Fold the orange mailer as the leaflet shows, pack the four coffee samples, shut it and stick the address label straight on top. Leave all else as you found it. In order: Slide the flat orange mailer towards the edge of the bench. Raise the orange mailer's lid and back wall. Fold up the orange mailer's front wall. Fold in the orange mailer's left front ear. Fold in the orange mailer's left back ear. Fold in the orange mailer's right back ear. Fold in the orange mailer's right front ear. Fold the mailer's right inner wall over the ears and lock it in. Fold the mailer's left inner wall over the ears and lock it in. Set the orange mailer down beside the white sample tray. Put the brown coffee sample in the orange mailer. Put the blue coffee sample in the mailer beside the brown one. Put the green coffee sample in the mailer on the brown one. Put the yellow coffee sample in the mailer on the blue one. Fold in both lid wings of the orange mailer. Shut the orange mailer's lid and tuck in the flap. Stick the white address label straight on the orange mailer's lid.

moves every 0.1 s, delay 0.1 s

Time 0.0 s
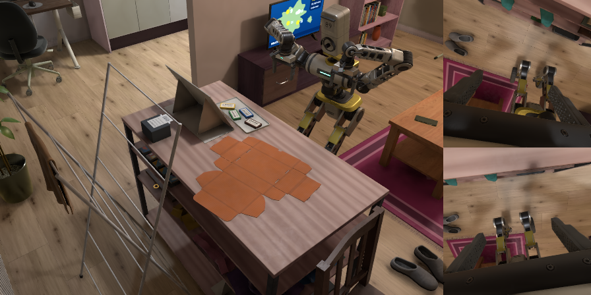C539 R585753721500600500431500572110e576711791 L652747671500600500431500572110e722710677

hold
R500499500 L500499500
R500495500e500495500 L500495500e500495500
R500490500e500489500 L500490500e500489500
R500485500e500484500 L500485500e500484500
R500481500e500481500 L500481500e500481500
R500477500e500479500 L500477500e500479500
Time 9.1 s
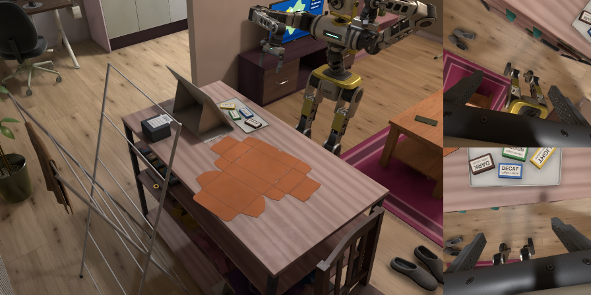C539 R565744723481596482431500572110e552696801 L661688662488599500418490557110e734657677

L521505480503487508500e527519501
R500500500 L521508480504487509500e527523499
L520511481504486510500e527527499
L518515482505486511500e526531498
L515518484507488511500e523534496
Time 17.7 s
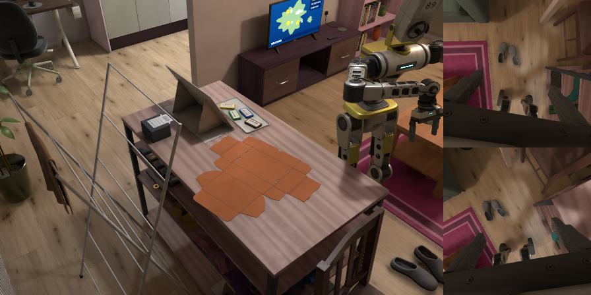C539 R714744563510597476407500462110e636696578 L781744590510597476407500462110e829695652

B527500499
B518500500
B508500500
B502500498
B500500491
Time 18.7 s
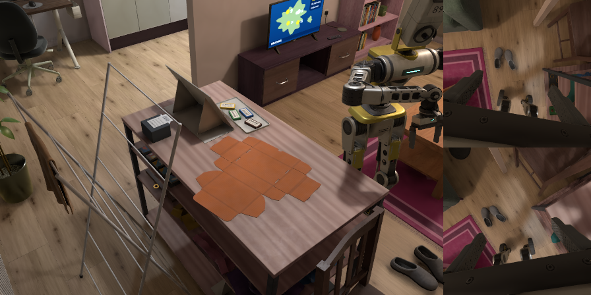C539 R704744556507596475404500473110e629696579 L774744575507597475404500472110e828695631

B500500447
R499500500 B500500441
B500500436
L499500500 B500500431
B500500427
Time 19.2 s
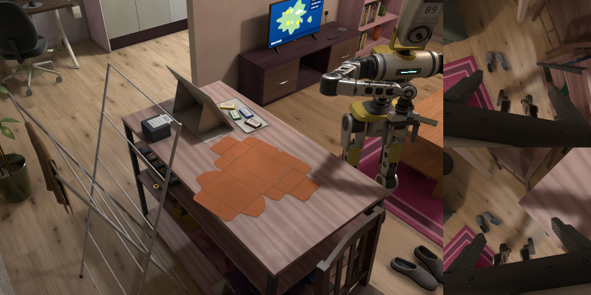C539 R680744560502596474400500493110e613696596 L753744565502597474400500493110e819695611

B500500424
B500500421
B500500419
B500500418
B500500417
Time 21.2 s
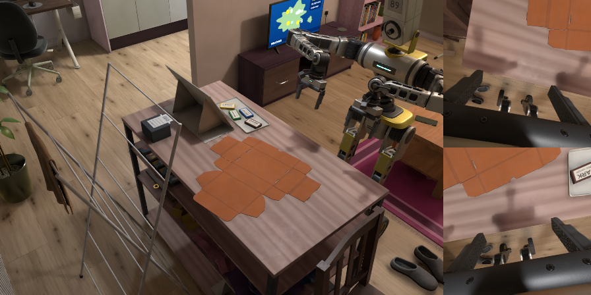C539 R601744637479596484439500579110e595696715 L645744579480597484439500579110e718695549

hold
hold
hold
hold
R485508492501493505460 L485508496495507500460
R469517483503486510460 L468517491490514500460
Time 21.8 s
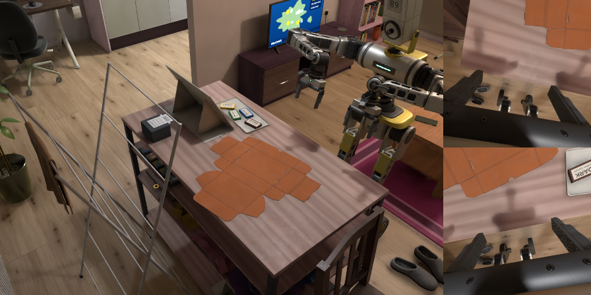C539 R601744637479596484439500580110e595696716 L645744579480597484439500579110e717695549

R458524478504481513460 L456523489486519499460
R454525475504479514460 L452525488485521500460
R453525475504478515460e499508483 L452525487484522500460e467508515
R452525474504477516462 L451526486484523500470e470507516
R452525474504477516500 L450525487484523501500
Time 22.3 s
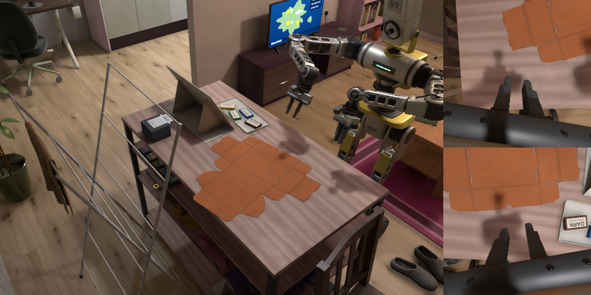C539 R577757624462590480417476550013e594702706 L620757573471590468473525593004e698699557

R452525474504478516500 L450526487484523501500
R453525474504478516500 L450525487484523500500
R453525474504478516500 L451526487484522500500
R453525475504478516500e504515476 L451526487484522501500
R454526475504478515500e506518472 L452527487484522501500
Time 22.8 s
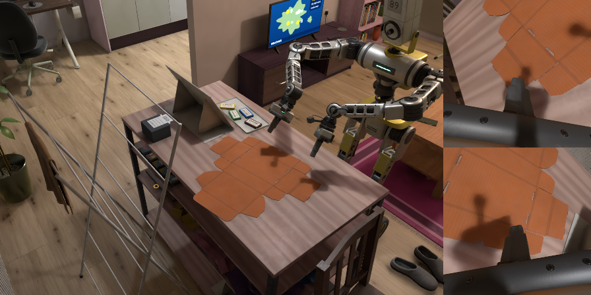C539 R554770611449580469414451515000e595709697 L596770566457580458508549587000e685707566

R459531478503481513500e509524471 L458531489486519501500
R467537482502485510500 L465537491490515500500
R480535488501491506500 L479536494494509500500
R492532495500497503500 L492532498
R498525499 L498525499499501502500
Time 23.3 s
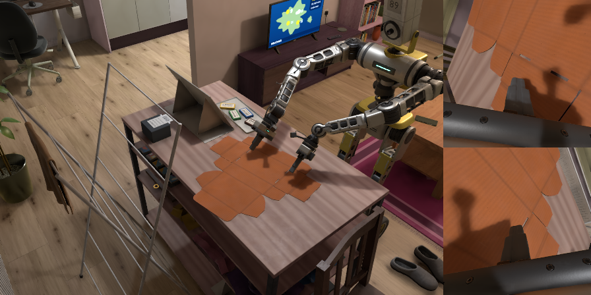C539 R534789600444571457426434486000e602725680 L576790561444571457533566568000e674725584

R499519500 L500519500
R499511500 L500511500500500502500
hold
hold
hold
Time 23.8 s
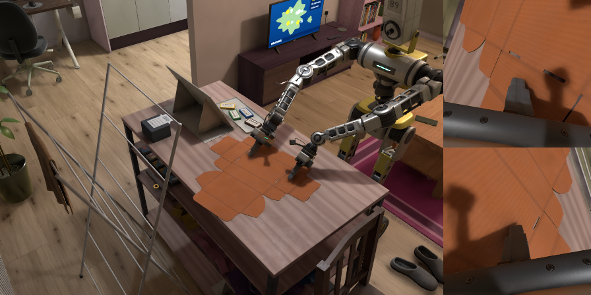C539 R534796600444571457427433487000e604729678 L576796561442569457531567567000e674729587

hold
R500503499 L500503500
R500505499499500500500 L500505500500501501500
hold
R501505500500500500500 L500505500
hold
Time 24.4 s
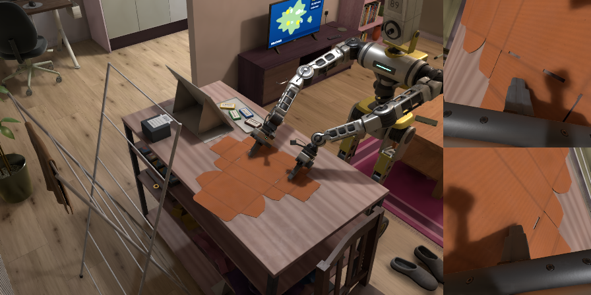C539 R534796600443570456427433488000e604729677 L576796561441568457531568566000e674730587

hold
R500507500499500501500 L500508500501501501500
R501510499498500502500 L501510499501502502500
R506510495500500500500 L505510495501500500500
R513510491502500497500 L510510489501499497500e504497491
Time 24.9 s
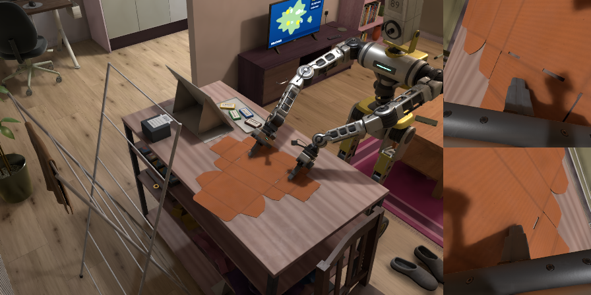C539 R534797600441567455429430489000e604730678 L576797561438567458530569566000e675730586

R524510485502499496500 L519510481
R534510482 L527510475
R538510481e500496500 L531511474
R538511485e499496500 L531511478
R539511489 L532512482
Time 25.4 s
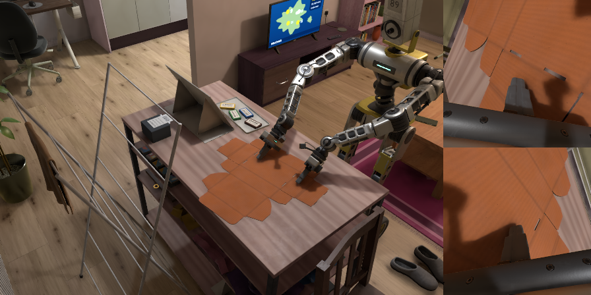C539 R545796594441568457429431488000e604728677 L585796553438567459531569566000e681726574

R539511494 L532512486
R540511498 L533511490
R540511501 L534511494
R541511504 L536511498
R541511508 L536511501e520496485
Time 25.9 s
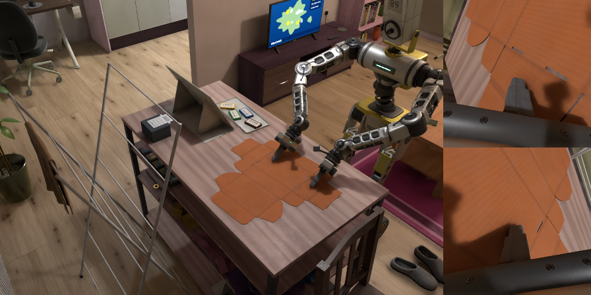C539 R563796593441568456429431488000e602726680 L600796549438567458530569566000e693723562

R542511511 L537512505
R542511515e497502509 L538512509
R543511519e497502510 L540512513
R543511522e497503512 L540512517
R544512526e498506512 L541511521
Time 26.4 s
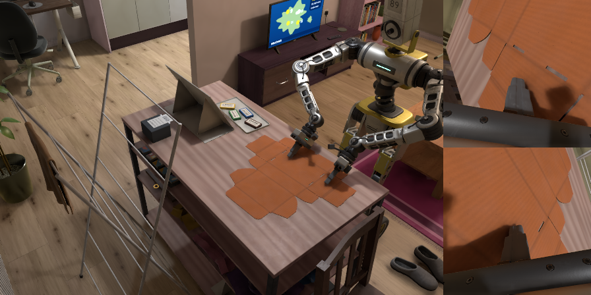C539 R583796599441567455429430489000e600726686 L617796554438566457530570565000e706721554

R545512529e499508511 L542511524
R546512532e499508512 L543512528
R544512534 L541511529
R538512531 L536512527
R529512525 L527511522
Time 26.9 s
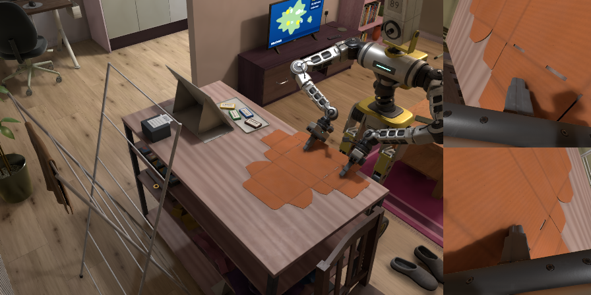C539 R605796615441567455429430489000e599730693 L638796568438566456529570565000e718723550

R517511516 L517512514
R509510509 L509510507
hold
hold
R504500505 L505500503e498492499
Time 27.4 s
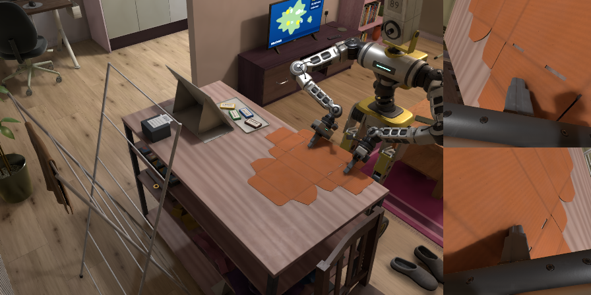C539 R609797618442567455429431489000e599731694 L641797570439566457529570565000e719724550

R501492505502502496500 L504492502504498497500e500490498
R484491505497510491500 L498491492510488500500e503494498
R466494504492520485500 L492494481516478504500e503498499
R453498506489527480500 L488498474521471506500e502501500
R448500507487530478500 L487499472524467507500e502502500
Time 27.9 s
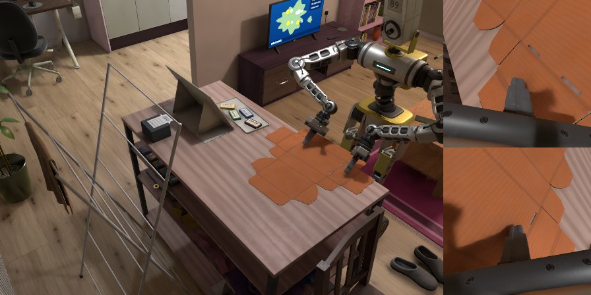C539 R597794620446576463416448515000e597728702 L639794564449574457505553585000e719722549

R446499507486531478500 L487499471526465508500e501501500
R446499507486531478500 L487499470525465508500
R446500507486531478500 L487500470525465508500
R449502506487529479500e500499505 L487502473524467507500
R462508505492520486500e500501498 L490509478516478505500
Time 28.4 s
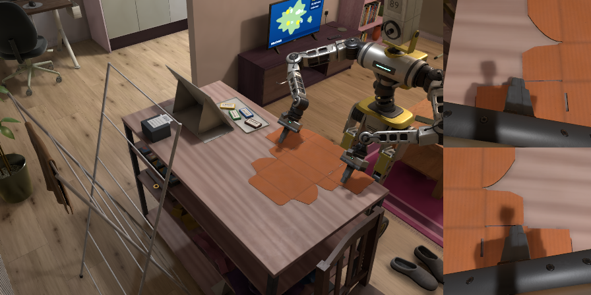C539 R570794624460586469426489566000e597727710 L633794550462586465447511584000e719723549

R477514503496509494500e501504495 L493514484507490502500
R490514501499503498500 L497514492502497501500
R497509501 L499508498
R501505500 L500505500
hold
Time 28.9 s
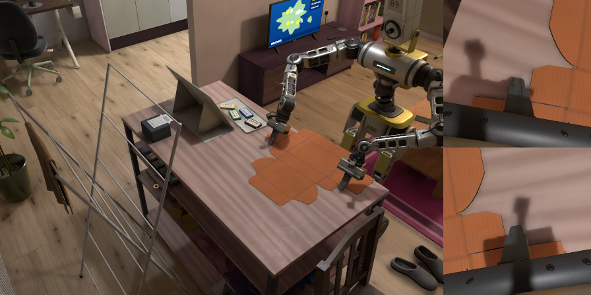C539 R561798625464588469436500577000e597728709 L630798544463588469435499576000e717726551

hold
R506504503503499496500 L503503503503501496500
R511502508507500492500 L506502507507501491500
R520503515512502486500 L511503514511502485500
R527503519515503482500 L515503519514504482500
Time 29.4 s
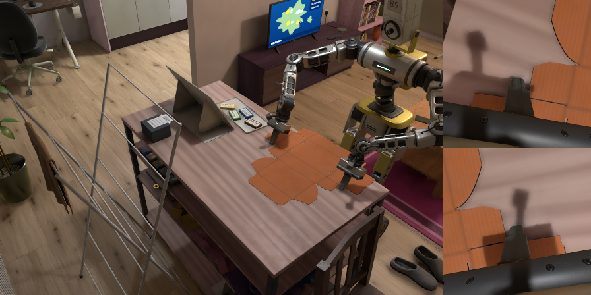C539 R564798627471592475436500577000e597728708 L631798546471593476435500576000e716726551

R528503519515502482500 L514503519515504482500
R524503516513502484500 L512503516513503484500
R517502512509502488500 L509502513509503488500
R512502508506501492500 L506502508506502492500
R507501504503501496500 L503501505503501495500
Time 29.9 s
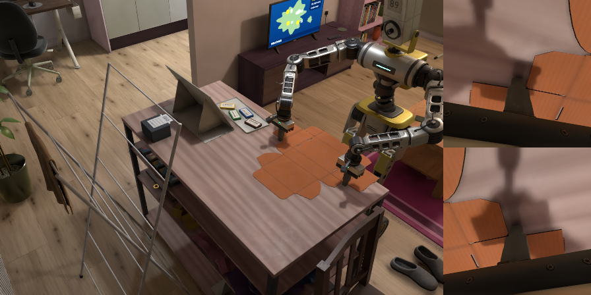C539 R576799635498600498440500580000e597727704 L637799554497600498440500580000e709725553

hold
hold
hold
hold
R494490499 L498490495
R489481499498500500500 L498479492500500501500e502488496
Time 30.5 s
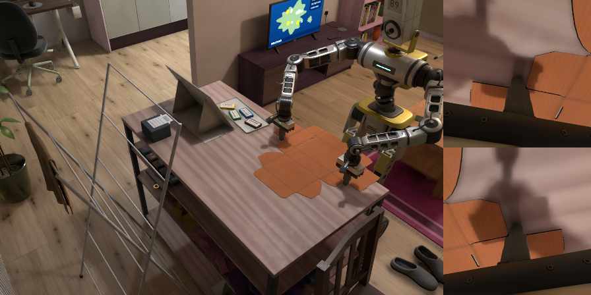C539 R577799636500600500440500580000e597726703 L638799554501600500440501580000e707725554

R489481498492502498500 L503471501499501503500e509484492
R493487496485504494500 L508472518498502504500e518484490
R495489494480505492500 L510481537497503504500
R495488493477506492500 L509492550497504504540
R494487492476506492500e504504528 L509499557497504505540
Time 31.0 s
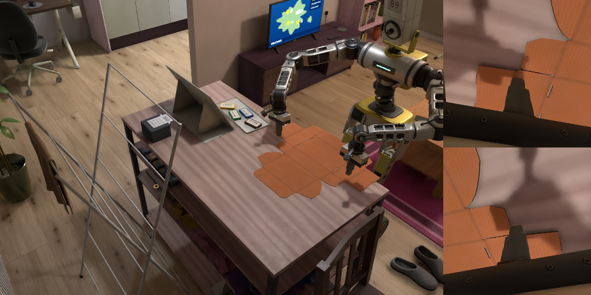C539 R573791634507598480445520581000e596726711 L640787561496600497443500582000e713719551

R494487492476506491500 L509501558497504505540
R494487493476506491500 L508501558497504505531
R494487493476506491500 L508501558497504505500
R494487493476506491500 L509500558497504505500
R495487492476506491500 L508501558497504505500
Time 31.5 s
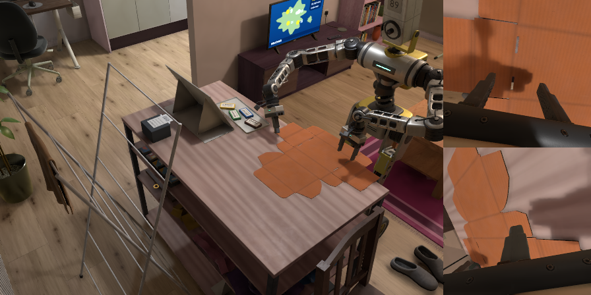C539 R570783630517577438461563567000e600730724 L645786593486599492449500586070e709721553

R495487493476506491500 L508506556498504505500e469511520
R494487492476506491500 L508511552498503504500
R494488491476506492500 L505520533499502503500
R493490490476506492500 L502527514500501501500
R488497487480505493500 L501523503
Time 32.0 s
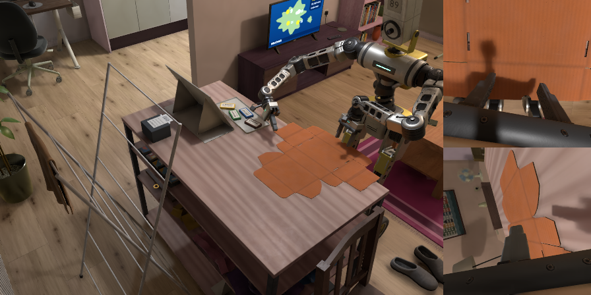C539 R566776626518534408482593531000e607745726 L649793620477597488455500589070e694730563

R483505485485504494500 L500515500
R483513485492503497500 L499512499
R487517488 L498514498
R493512494500500500500 L498515498
L497514497e499503502
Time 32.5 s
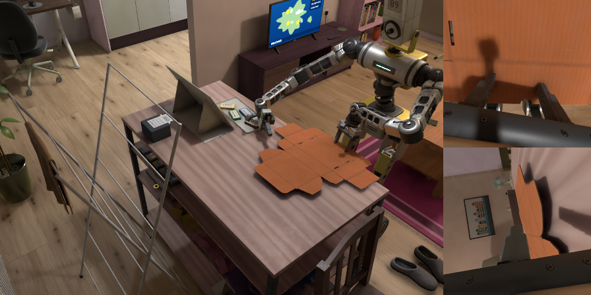C539 R559780619514515402490599514000e608750712 L649801620477597488455500589070e695734564

L497511498
R500500500 L497508498
hold
L499502499
hold
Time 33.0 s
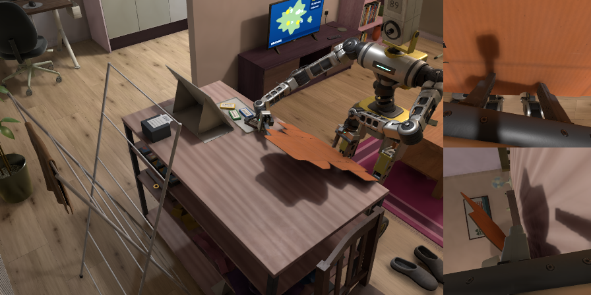C539 R558781619514515402490599514000e608751710 L648806619477597488455500589070e695735565

hold
R502503484
R505505468
R507507457501502500500
R506508455502504501500
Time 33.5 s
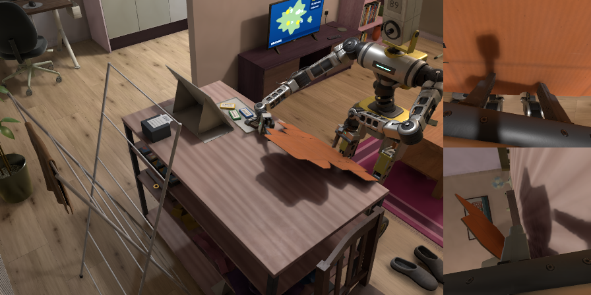C539 R559782612515515402490599514000e608751704 L648806619477597488455500589070e695735565

R506506461502504501500
R504504471502504501500 L500498500499500501510
R502503485502503501500 L501485501497499505500
L501472502495498510500
R500500501500501500500 L493465497493498514500
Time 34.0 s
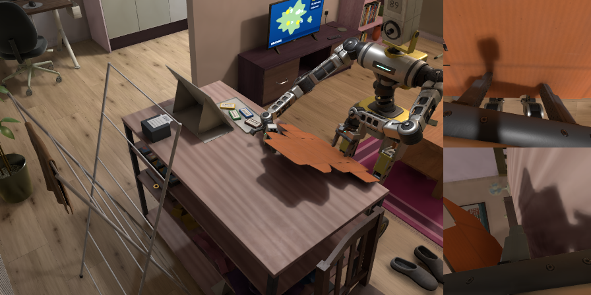C539 R562785594508518402489598518000e610751692 L648803619474596486454501589080e695735565

L481466490491498516500
R499500500 L470475484491498516500e492486501
L463485480491497516500e492489502
L461499479491497516500
L462510481491498516500
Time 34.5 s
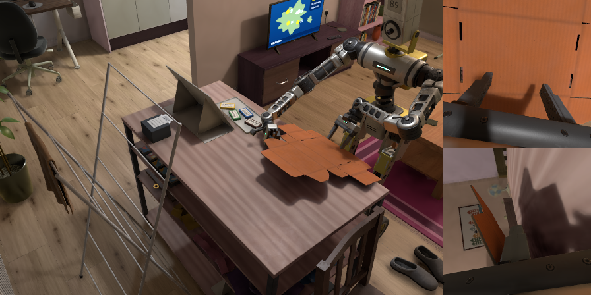C539 R562785594507518402489598518000e610751692 L636789613449581471450500587080e692729565

L469515485492498513500
L478516490494499510500
L489518496497500506500e497510508
L497519498e499508505
L499516500
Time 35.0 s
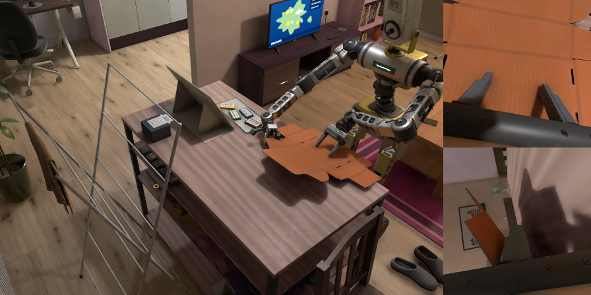C539 R562785595507519402489598518000e610751692 L622795606435564459447501585081e689734569

hold
hold
hold
R510489505495493496500
R521478512491485492500
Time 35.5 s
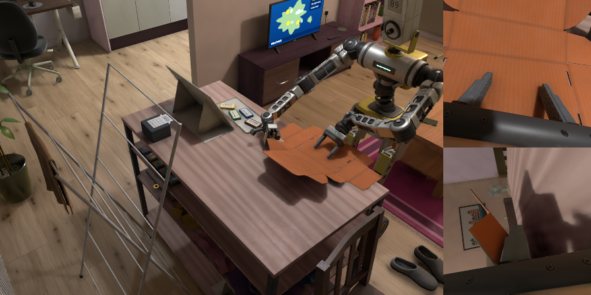C539 R564783596511515402491599514000e610751692 L621796606433562459448500585080e689735570

R530475519494478493500
R534474523499473496500
R536478526502471498500
R536484527504472500500e490485505
R537494527512474504500
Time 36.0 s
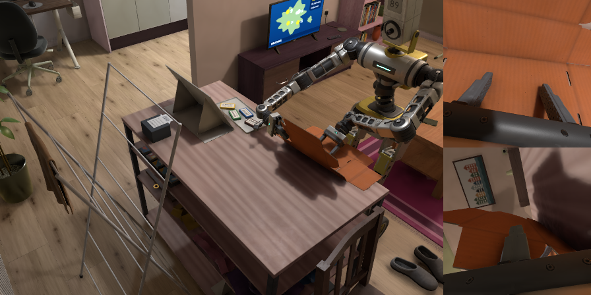C539 R581770608556511418493599509000e606746696 L621796606433562459448500585080e689735570

R537503528520478509500
R533508526518486509500
R529507522511495506500
R526509519506501504500
R523509517503503504500e504500539
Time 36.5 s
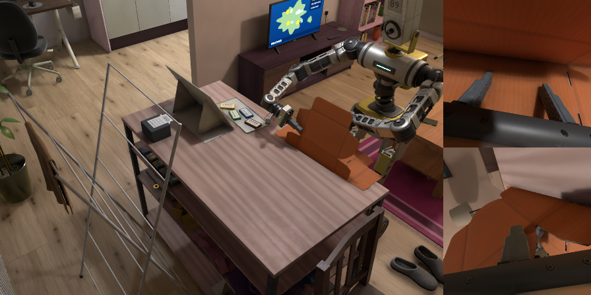C539 R597773620568537437478593530000e603743709 L621796606433562459448500585080e689735570

R520509514500504503500
R516509511499505502500
R509506506
R503502501499501500500
hold
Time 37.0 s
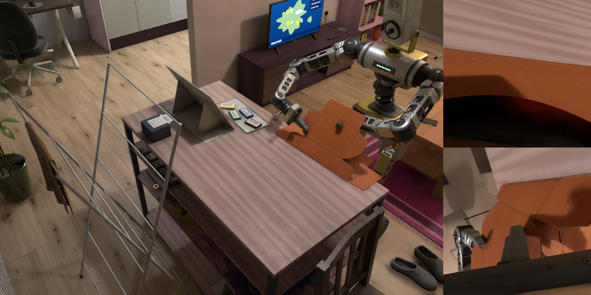C539 R605777626561541432475591532000e606744726 L621796606433562459448500585080e689735570

hold
R488493486500494497500
R476486473499489495500
R471485469497491494500
R472490473494496494500
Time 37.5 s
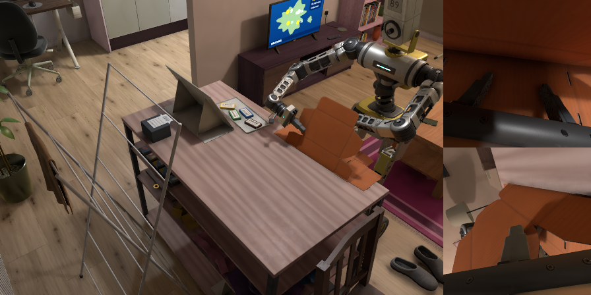C539 R599773619569537438477593529000e604744714 L621796606433562459448500585080e689735570

R470492472487507492500
R466494470480518489500 L504509499502500497460
R463503471483524493500 L510500500502500497460
R463511473491526498500 L519489502502500497460
R470508492497519500500 L526480504502501496460
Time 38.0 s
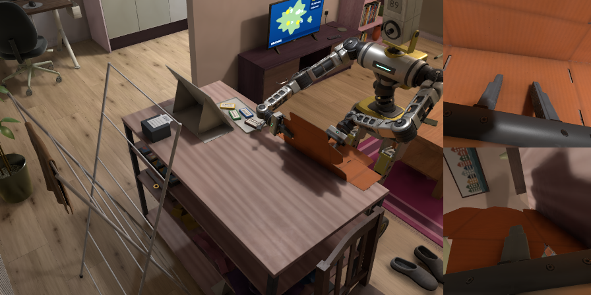C539 R581772605554511417493599508000e606746693 L624796607434564460448500585038e690735569

R479501517499508500500 L533480508503503493462e509486486
R481497535e493495522 L535486511505505489500e509485486
R482497541 L535493512507507486500e510486488
R487497542500499503500 L535497512507508484500
R494499541501497507540 L535498513507508484500
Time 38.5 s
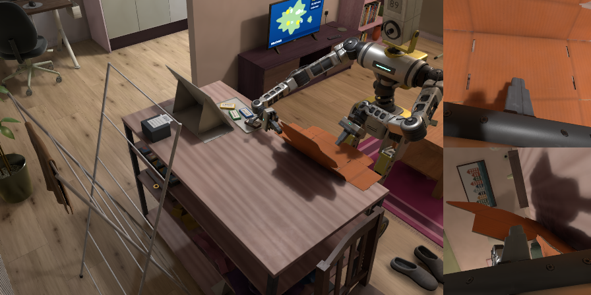C539 R570772620545510411493599508000e605746704 L644788612446580473457501590000e696727561

R504500531504496516540 L533498513507507485500
R513503518508496527540 L532499512507507486500
R519504511510496534519 L531504514505508489500e507497494
R522504508510495537500 L532513517502511494500e504506499
R524505507511494538500 L528524518500514500500e504515503
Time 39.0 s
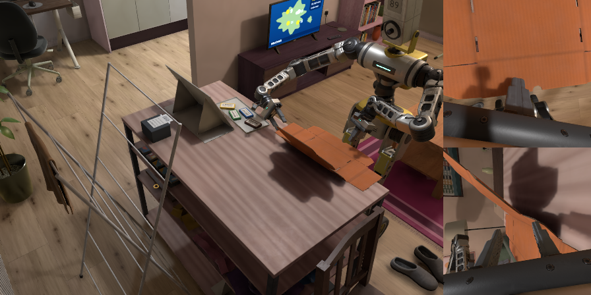C539 R575773630539540417451585518050e605743723 L659788619461591488470500595000e701725557

R525505507511494538500 L520533514498515506500
R524504506511495538500 L510532508496512509500
R524504505511495537500 L502526501495508509500
R525505501510492535500e497483508 L497518498497506507500
R528507496511486532500 L497509498
